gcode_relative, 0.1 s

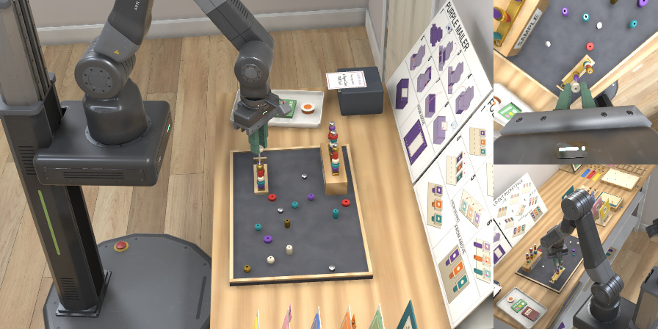R 423 -97 112, 0 0 -100, -57 -82 0, 18. Camera 597 -1517 1244, -11 76 -64, 99 9 -6

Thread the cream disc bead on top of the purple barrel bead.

G91 G1 X0.0 Y0.0 Z-9.8 A0.0 B0.0 C0.0 S0.1
